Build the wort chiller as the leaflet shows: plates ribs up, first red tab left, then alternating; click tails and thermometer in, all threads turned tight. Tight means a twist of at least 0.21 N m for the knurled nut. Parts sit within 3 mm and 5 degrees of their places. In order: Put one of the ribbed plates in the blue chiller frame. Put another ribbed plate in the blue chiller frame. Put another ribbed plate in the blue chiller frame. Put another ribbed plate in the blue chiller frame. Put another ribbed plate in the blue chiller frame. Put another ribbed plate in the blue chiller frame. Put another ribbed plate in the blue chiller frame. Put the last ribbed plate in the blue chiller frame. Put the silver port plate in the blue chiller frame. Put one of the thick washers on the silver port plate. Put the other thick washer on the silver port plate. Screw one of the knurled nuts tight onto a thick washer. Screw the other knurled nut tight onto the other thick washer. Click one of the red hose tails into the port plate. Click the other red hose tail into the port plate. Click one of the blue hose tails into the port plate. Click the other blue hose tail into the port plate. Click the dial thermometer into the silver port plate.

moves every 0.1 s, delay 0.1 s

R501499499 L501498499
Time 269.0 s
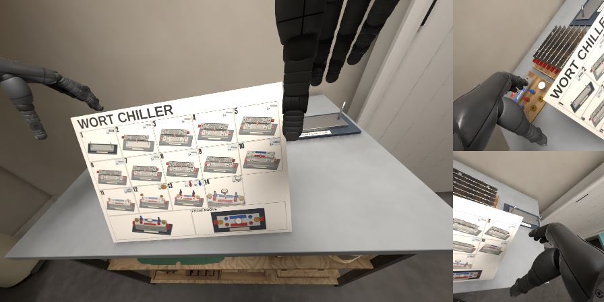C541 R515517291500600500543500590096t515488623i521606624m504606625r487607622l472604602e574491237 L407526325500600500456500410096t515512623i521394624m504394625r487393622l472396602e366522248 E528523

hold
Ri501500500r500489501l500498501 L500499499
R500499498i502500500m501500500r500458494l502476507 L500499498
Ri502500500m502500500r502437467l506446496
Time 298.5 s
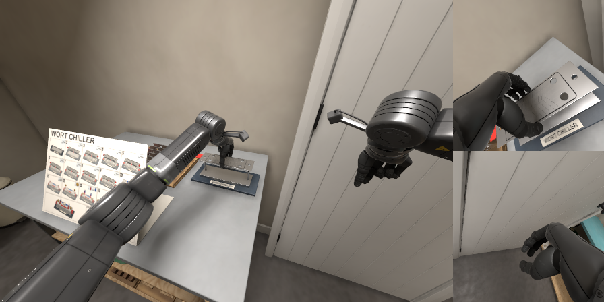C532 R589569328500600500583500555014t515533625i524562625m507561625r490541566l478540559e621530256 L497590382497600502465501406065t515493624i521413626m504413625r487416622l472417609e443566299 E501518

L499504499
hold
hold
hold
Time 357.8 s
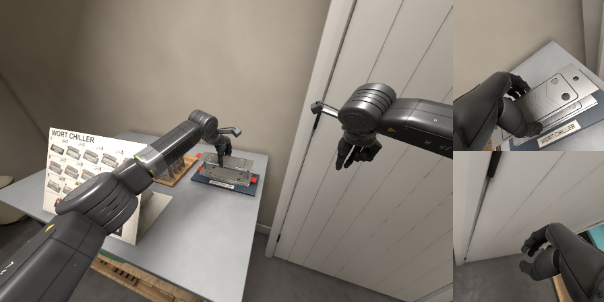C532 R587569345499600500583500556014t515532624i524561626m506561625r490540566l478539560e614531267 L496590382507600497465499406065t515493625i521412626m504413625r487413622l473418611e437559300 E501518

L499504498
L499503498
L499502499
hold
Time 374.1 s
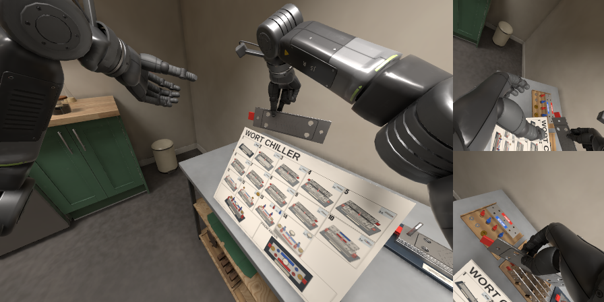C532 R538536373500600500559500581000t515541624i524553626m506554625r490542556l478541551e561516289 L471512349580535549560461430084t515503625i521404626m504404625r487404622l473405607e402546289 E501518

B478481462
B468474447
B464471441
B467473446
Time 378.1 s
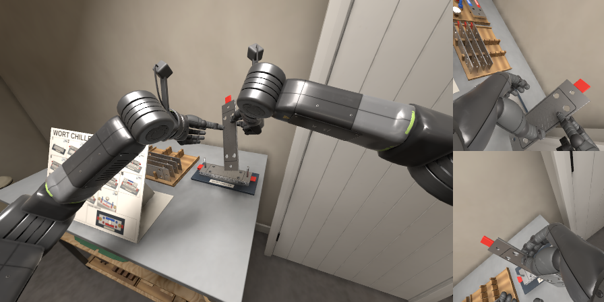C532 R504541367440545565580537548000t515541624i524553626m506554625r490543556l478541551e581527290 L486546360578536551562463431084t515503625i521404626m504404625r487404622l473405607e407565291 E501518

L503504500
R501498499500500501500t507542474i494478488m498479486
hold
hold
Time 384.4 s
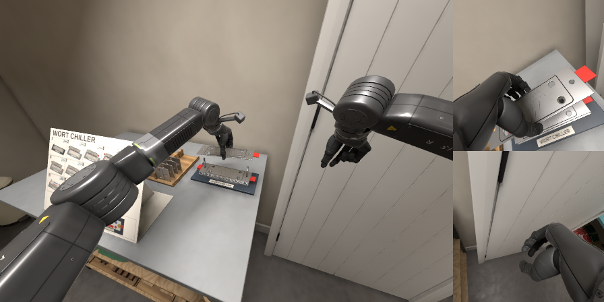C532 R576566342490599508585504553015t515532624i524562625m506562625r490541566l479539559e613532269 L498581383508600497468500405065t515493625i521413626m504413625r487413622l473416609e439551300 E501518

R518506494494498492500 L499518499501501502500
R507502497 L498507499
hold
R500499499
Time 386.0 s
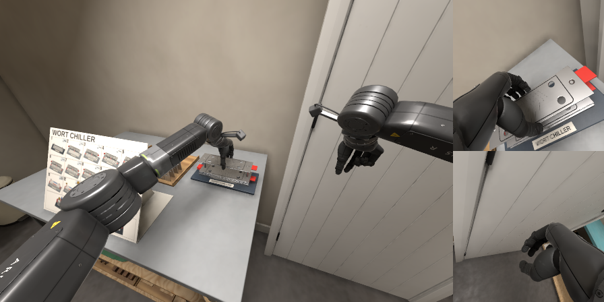C532 R584569340500600500583500555015t515532624i524562625m506562625r490541566l479539559e615532267 L498593383505600498466500406065t515493625i521413626m504413625r487413622l473416609e439557300 E501518

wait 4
L498498498
hold
hold
L499498499t501481499i499509500r501503500
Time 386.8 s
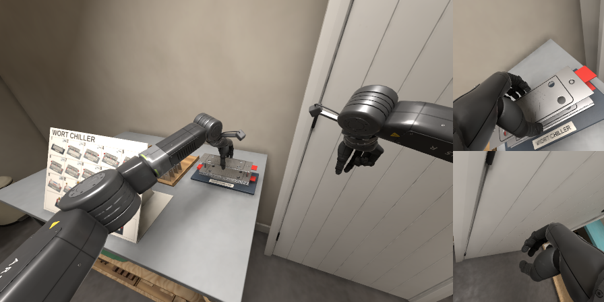C532 R584569340500600500583500555015t515532624i524562625m506562625r490541566l479539559e615532267 L498593383505600498466500406065t515493625i521413626m504413625r487413622l473416609e439557300 E501518

L499499499
L500505499
L499513498
L499520498
L499521499
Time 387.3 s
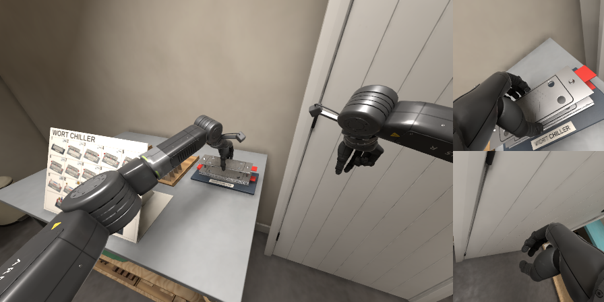C532 R584569340500600500583500555015t515532624i524562625m506562625r490541566l479539559e615532267 L498595383505600498466499406065t515493625i520413626m504413625r488413622l473416609e439558300 E501518

L499520499
L499517499
L499510499
hold
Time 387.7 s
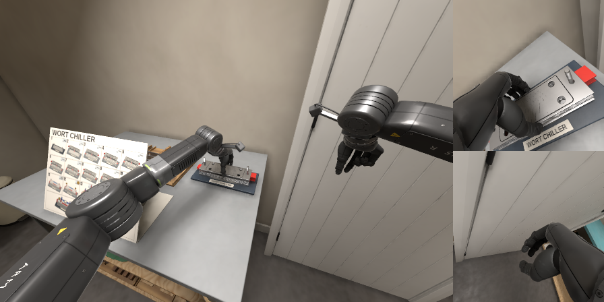C532 R584569340500600500583500555015t515532624i524562625m506562625r490541566l479539559e615532267 L498604383505600498466500406065t515493625i520413626m504413625r488413622l473416609e438563299 E501518

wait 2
Lt500490500i500505500m500503500r500501500
Lt499500500i500501500m500501500r500500501
Lt500501500i500499500m500499500r500499500l500499500
Lt500501500i500498500m500498500r500498500l500498500
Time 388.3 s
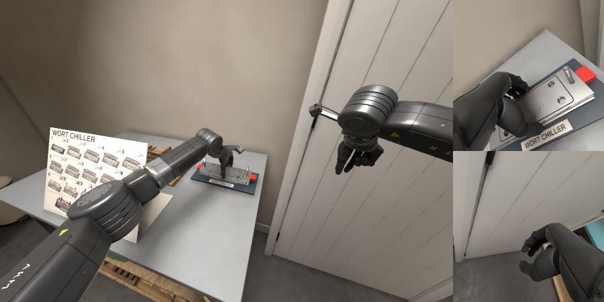C532 R584569340500600500583500555015t515532624i524562625m506562625r490541566l479539559e615532267 L498605383505600498466500406066t515494625i520413626m504413626r488413622l473416609e438564299 E501518

Lt500501500i500497500m500497500r500497499l500497500
Lt500502500i500497500m500497500r500497500l500497500
Lt500507500i500493500m500492500r500492500l500491498
Lt500506500l500490497
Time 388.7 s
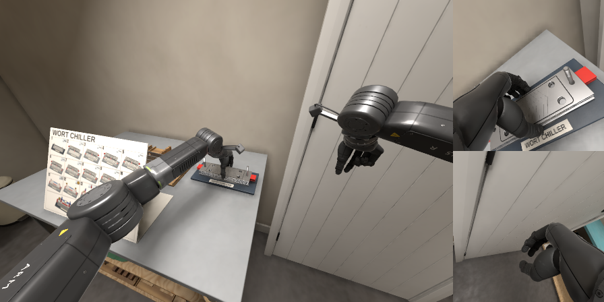C532 R584569340500600500583500555015t515532624i524562625m506562625r490541566l479539559e615532267 L498605383505600498466500406073t515497625i521409626m504409626r488409622l473412609e438564300 E501518

hold
L499499498
hold
hold
L499493499
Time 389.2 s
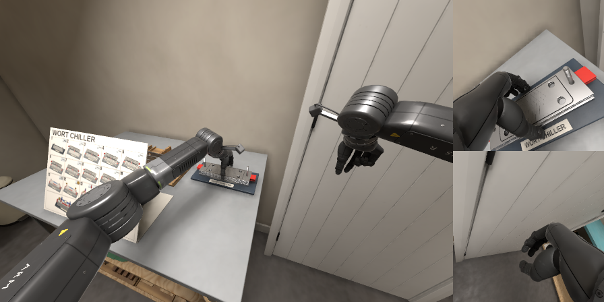C532 R584569340500600500583500555015t515532624i524562625m506562625r490541566l479539559e615532267 L498605383505600498466500406084t515503625i521404626m504403626r488403622l473403606e438564300 E501518

L499482499
L499467499
L499453499
L499445495502502501500e501470500
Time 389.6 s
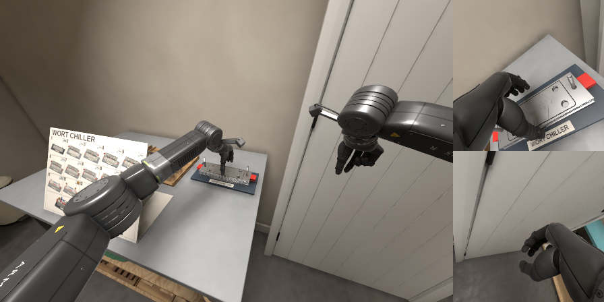C532 R584569340500600500583500555015t515532624i524562625m506562625r490541566l479539559e615532267 L498597383505600498466500406084t515503625i521404626m504403626r488403622l473403606e438561300 E501518

L499442489506505503500e492470499
L498444478511510506500
L497447467517515509500
L496449460521519511500
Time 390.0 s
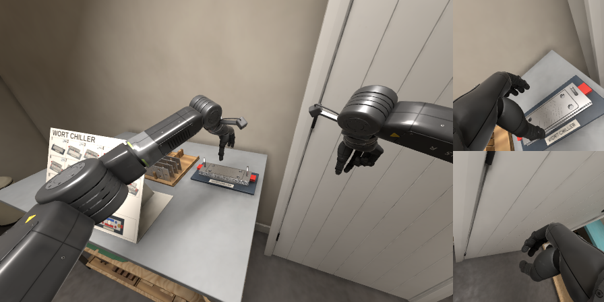C532 R584569340500600500583500555015t515532624i524562625m506562625r490541566l479539559e615532267 L498574378499600509457507410084t515503625i521404626m504403626r488403622l473403606e434550299 E501518

L497451457523521512500
L497451456523521512500e467481489
L497452456522521512500
L496452457522521512500
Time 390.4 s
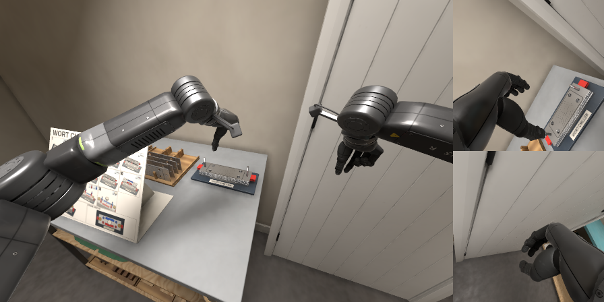C532 R584569340500600500583500555015t515532624i524562625m506562625r490541566l479539559e615532267 L496554363490591541432524431084t515503625i521404626m504403626r488403622l473403606e419544296 E501518

L496452457523521512500
L495454459522520512500
L495455460521520512500
L495461465519517510500e480485485
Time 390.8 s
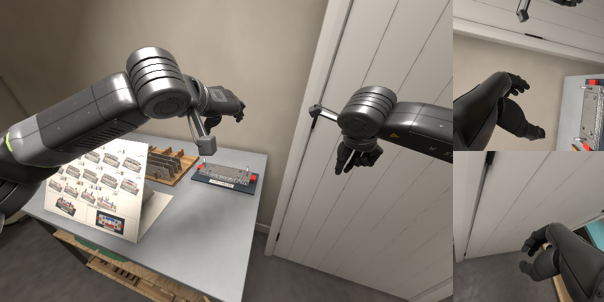C532 R584569341500600500583500555015t515532624i524562625m506562625r490541566l479539559e615532267 L495535347492571570412528462084t515503625i521404626m504403626r488403622l473403606e408537290 E501518

L496471474514513507500
L497482484508508505500
L499491493
hold
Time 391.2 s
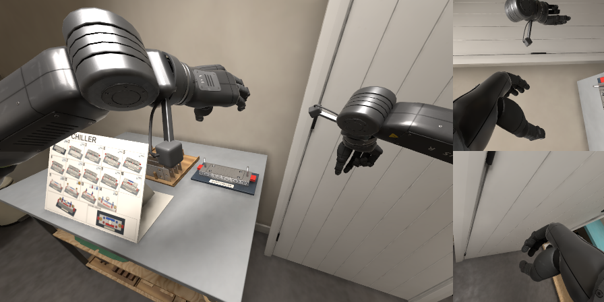C531 R584569341500600500583500555015t515532624i524562625m506562625r490541566l479539559e615532267 L494525339498557582405523481084t515503625i521404626m504403626r488403622l473403606e402533286 E501518

L499499500500500500500
L499499499
B500500501
B503505510
B507514526
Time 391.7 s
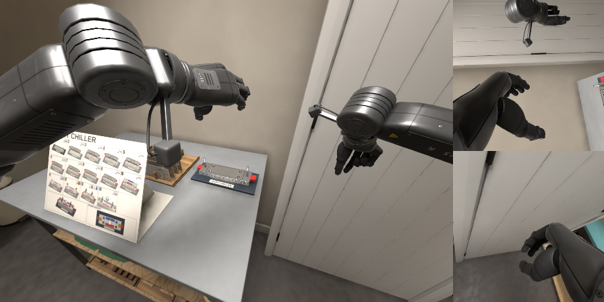C531 R584569341500600500583500555015t515532624i524562625m506562625r490541566l479539559e615532267 L494524339498557582404523482084t515503625i521404626m504403626r488403622l473403606e402532285 E501518

B511524544
B514532558
B517537567
B517538569
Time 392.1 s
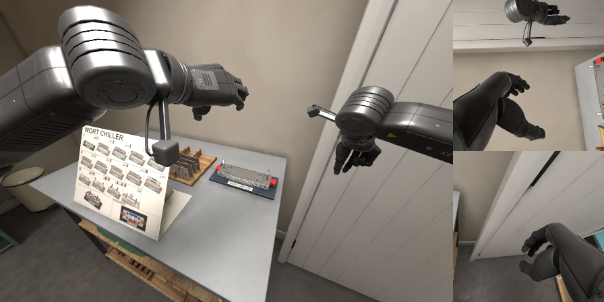C531 R583570341499600500583500555015t515532624i524562625m506562625r490541566l479539559e613532268 L493524339498557582405523481084t515503625i521404626m504403626r488403622l473403606e400533285 E501518

B515535563
B512528551
B509518534
B504508517
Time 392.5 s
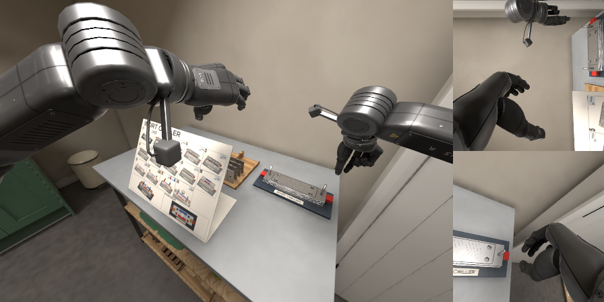C532 R584569340500600500583500555015t515532624i524562625m506562625r490541566l479539559e616532266 L495524338498557582405524482084t515503625i521404626m504403626r488403622l473403606e403532285 E501518

B505506513
B510510525
B518518543
R492500503499499499500 B524526558
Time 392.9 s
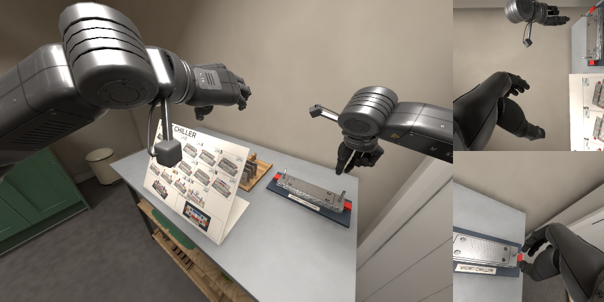C531 R584569341499600501584500555015t515532624i524562625m506562625r490541566l479539559e613532268 L495524338498557582404523482084t515503625i521404626m504403626r488403622l473403606e400532287 E501518

B527530565
R497497500 B528531567
B525528562
B520522550
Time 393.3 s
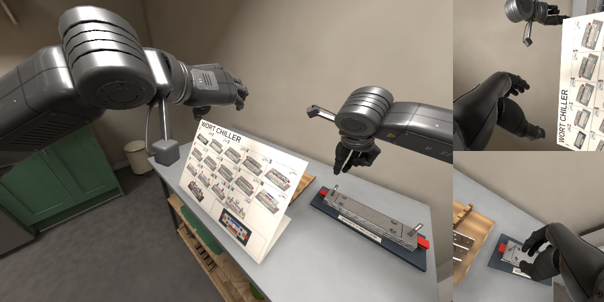C532 R583569341500600499583500556015t515532624i524562625m506562625r490541566l479539559e615532267 L494525339498558582405523481084t515503625i521404626m504403626r488403622l473403606e402532284 E501518

R502499496 B513514534
B506506516
hold
hold
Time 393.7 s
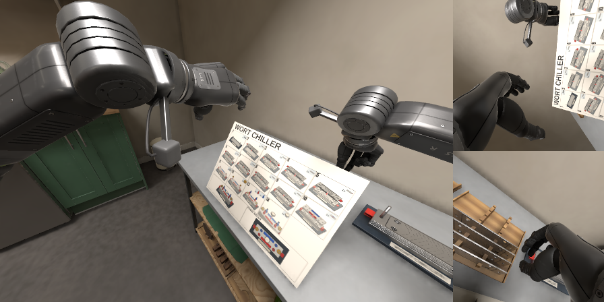C532 R584569340500600500583500556015t515532624i524562625m506562625r490541566l479539559e616532266 L495524338498557582405524482084t515503625i521404626m504403626r488403622l473403606e403532284 E501518

hold
hold
hold
hold
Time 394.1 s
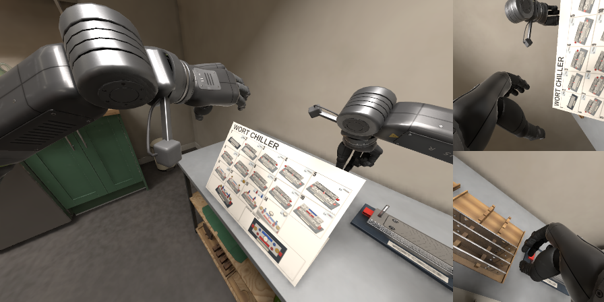C531 R584569341500600500583500556015t515532624i524562625m506562625r490541566l479539559e615532267 L494524339498557582404523482084t515503625i521404626m504403626r488403622l473403606e401532286 E501518

hold
hold
R502504510 L499499499
R504510523
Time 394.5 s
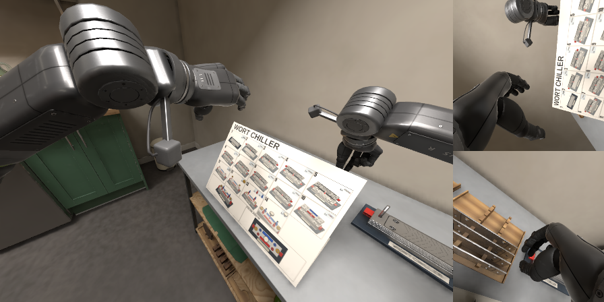C531 R584569341500600500583500556015t515532624i524562625m506562625r490541566l479539559e615532267 L494524339498557582404523482084t515503625i521404626m504403626r488403622l473403606e402532285 E501518

R507518538
R509523545
R509532541
R506537530
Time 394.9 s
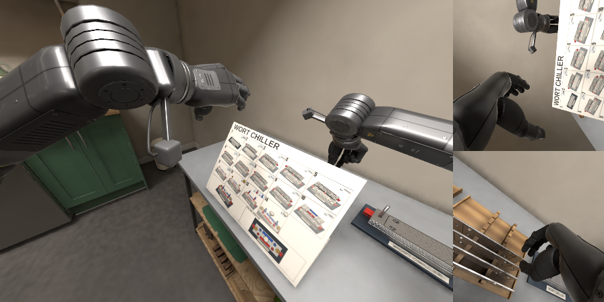C531 R587576354500600499583501556015t515532624i524562625m506562625r490541566l479539559e610535274 L494524339498557582404523481084t515503625i521404626m504403626r488403622l473403606e402532285 E501518

R503537516
R501531505
R500518499
hold
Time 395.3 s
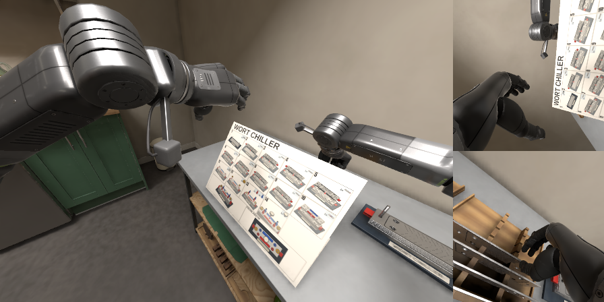C532 R588591362500600499583501556015t515532624i524562625m506562625r490541566l479539559e607541278 L494524339498557582404523481084t515503625i521404626m504403626r488403622l473403606e402532285 E501518

R499499499501499500500
hold
hold
R499505499
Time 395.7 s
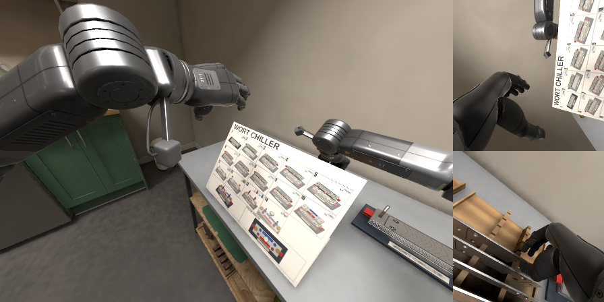C531 R589593362500600500583500556015t515532624i524562625m506562625r490541566l479539559e607542278 L494524339498557582404523482084t515503625i521404626m504403626r488403622l473403606e402532285 E501518

R499511499
R499514499
R500511499
R500506499
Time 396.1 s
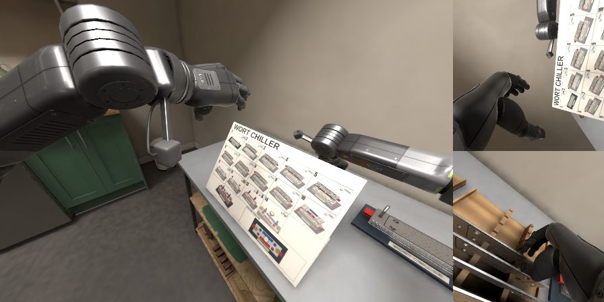C532 R588597362500600500583500556015t515532624i524562625m506562625r490541566l479539559e607544279 L494524339498557582404523481084t515503625i521404626m504403626r488403622l473403606e402532285 E501518

hold
R499499499t499500501
hold
hold
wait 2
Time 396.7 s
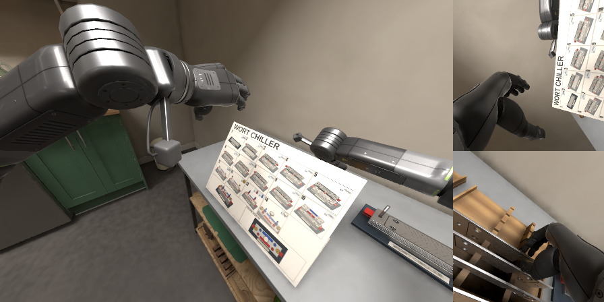C532 R588599362500600500583500556014t515533624i524562625m506562625r490541566l479539559e607544279 L494524339498557582404523482084t515503625i521404626m504403626r488403622l473403606e402532285 E501518

R498498499t500499500
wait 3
Rt500504500i500496500m500496500
hold
Rt500505500i500496500m500496500
Rt500505500i500495500m500496500
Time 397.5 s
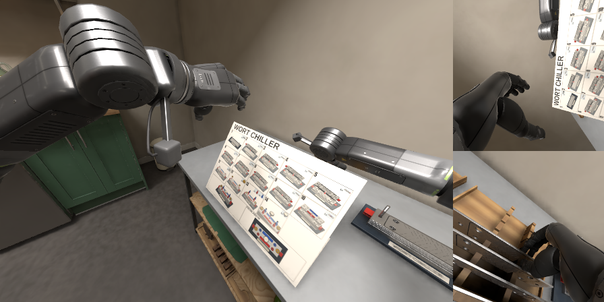C532 R588599362500600500583500556007t515536624i524558625m506558625r490541566l479539559e607544279 L494524339498557582404523482084t515503625i521404626m504403626r488403622l473403606e402532285 E501518

Rt500504500m500496500
Rt500505500i500495500m500496500
Rt501508497i499496498m500497498r500500499
Rt503525488i497488495m500489494r500500497l500500498
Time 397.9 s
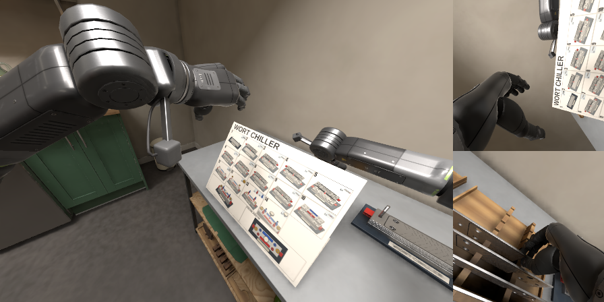C531 R588598362500600500583500556001t515539625i524555626m506555626r490541566l479539559e607544279 L494524339498557582404523482084t515503625i521404626m504403626r488403622l473403606e402532285 E501518

Rt506539476i495481490m499482489
Rt507542473i495478489m498480488r500500497l501500497
Rm498479487r500500497
R499496499l501501498
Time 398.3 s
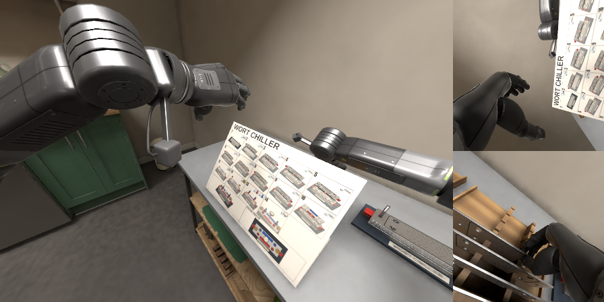C532 R588599362500600500583500556000t515542623i524554625m506555625r490541563l479539556e607544279 L494524339498557582404523481084t515503625i521404626m504403626r488403622l473403606e401532285 E501518

R499488499i495477488r500500497l500500498
R499476499l500500498
R499461499
R499450499r500501497l500501498
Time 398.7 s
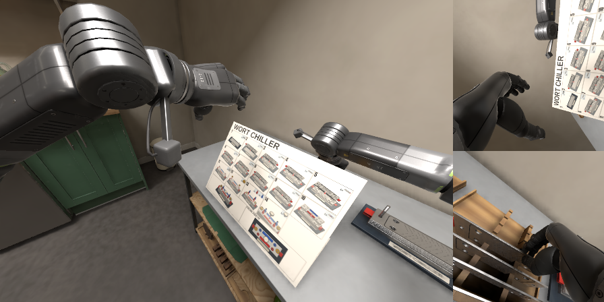C532 R588593362500600500583500556000t515542623i523555625m506554625r490540560l479540554e607543278 L494524339498557582404523481084t515503625i521404626m504403626r488403622l473403606e401532285 E501518

R498445499
R498443499
R499444499t507540474r500501498l500501499e489475501
R497445499e486473500
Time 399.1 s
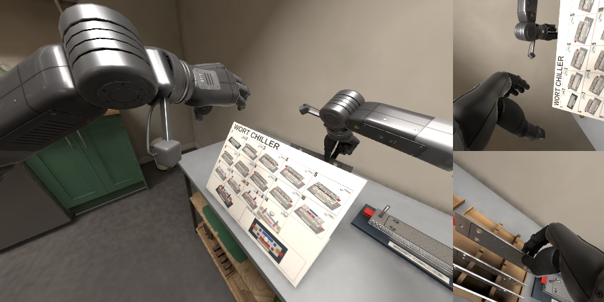C532 R588572362500600500583500556000t515542623i523555625m505554624r490541557l478541552e605535278 L494524339498557582404523482084t515503625i521404626m504403626r488403622l473403606e402532285 E501518

R485448499500498500500e482476503
R471454500500495500500
R459460502500492499500
R452464502500491499500
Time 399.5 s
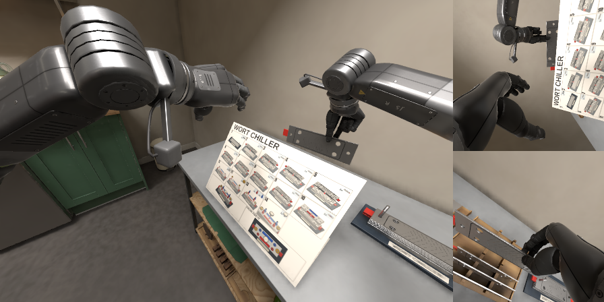C531 R581552363500600500580500560000t515542623i523555625m505554624r490542556l478542551e598525279 L494525339498557582404523481084t515503625i521404626m504403626r488403622l473403606e401532285 E501518

R449466501501490500500
R449467501501490500500
R450467502501490500500
R449467502500490500500
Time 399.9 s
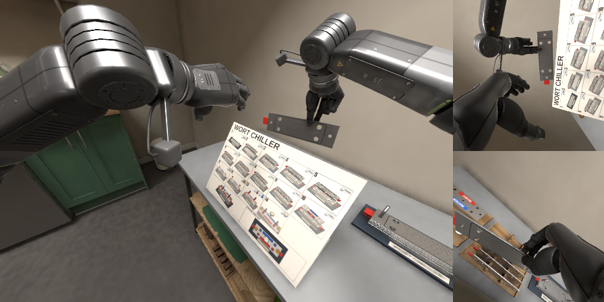C531 R561539364501600500571499570000t515542623i523555625m505554624r490542556l478542551e586518283 L494524339498557582405523481084t515503625i521404626m504403626r488403622l473403606e402532285 E501518

R451467501500490501500
R454469501500491501500
R463475501501493500500
R474483500501495500500
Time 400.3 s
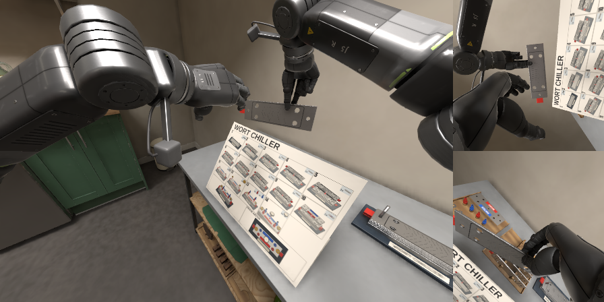C531 R542527365500600499561501579000t515542623i523555625m505554624r490542556l478542551e569512285 L494525339498557582405523481084t515503625i521404626m504403626r488403622l473403606e402532285 E501518

R487491499
hold
R501498499
hold
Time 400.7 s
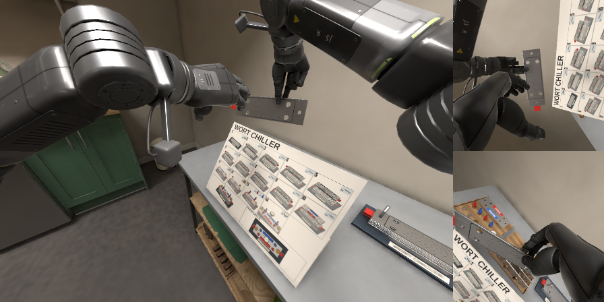C531 R537524365500600500559500581000t515542623i523555625m505554624r490542556l478542551e562510285 L494525339498557582405523482084t515503625i521404626m504403626r488403622l473403606e402532285 E501518

hold
Rt506540475r500501500 B498498496
B493493483
B486486465
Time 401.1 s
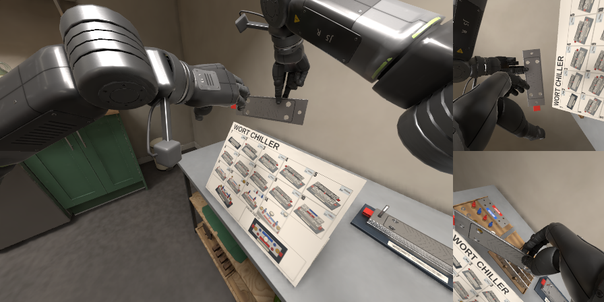C532 R537524365500600500559500581000t515542623i523555625m505554624r490542556l478542551e562510285 L494525339498557582405523481084t515503625i521404626m504403626r488403622l473403606e402532285 E501518

B479479448
B474475437
B471473433
B472474434
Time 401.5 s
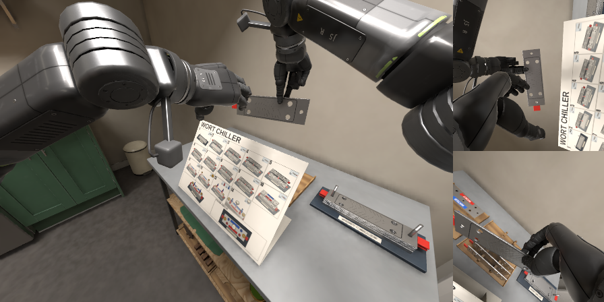C532 R537524365500600500559500581000t514542623i523555625m505554624r490543556l478542551e559510287 L495524338498557582404523482084t515503625i521404626m504403626r488403622l473403606e398532284 E501518

B475477442
B482483456
B489490474
B495494487
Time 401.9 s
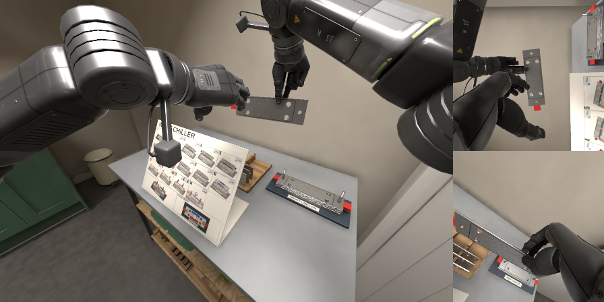C531 R537524365499600500559500581000t514542623i523555625m505554624r490543556l478542551e559510287 L494524339498557582404523482084t515503625i521404626m504403626r488403622l473403606e399532286 E501518

B496491484
B492483468
B486474449
B482467437
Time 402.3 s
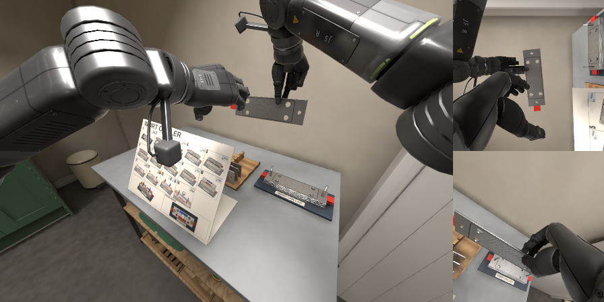C532 R537524365501600500559500581000t514542623i523555625m505554624r490543556l478542551e561510286 L495525339499558582405524481084t515503625i521404626m504403626r488403622l473403606e401532283 E501518

B481464432
B481465434
B483470442
B488477457
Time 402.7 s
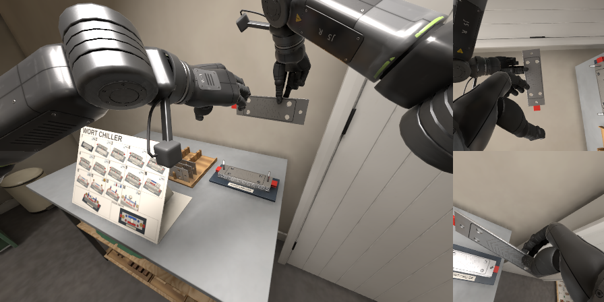C531 R537524365500600500559500581000t514542623i523555625m505554624r490543556l478542551e558510287 L494524338498557582404523482084t515503625i521404626m504403626r488403622l473403606e397532284 E501518

B494487475
hold
hold
hold
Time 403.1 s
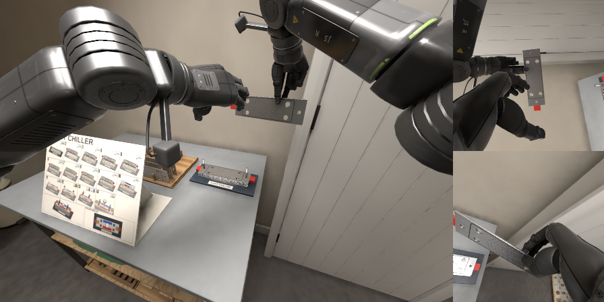C531 R536524366500600500559500581000t514542623i523555625m505554624r490543556l478542551e561510285 L494525339498557582404523481084t515503625i521404626m504403626r488403622l473403606e401532285 E501518

hold
hold
hold
hold
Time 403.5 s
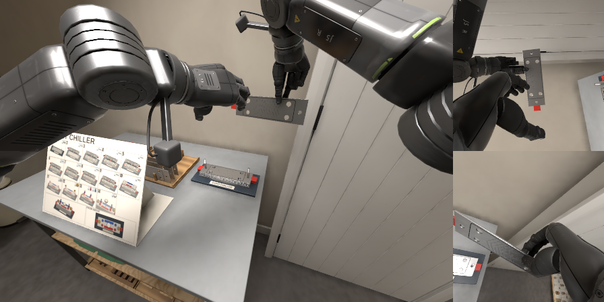C531 R537524365500600500559500581000t514542623i523555625m505554624r490543556l478542551e562510285 L494524339498557582405523482084t515503625i521404626m504403626r488403622l473403606e402532285 E501518

hold
R496505498500499506500 L501502493500499500500
R492513497500498513500t506539476 L503506485500498500500
R486524495499496523500 L506512474500497500500
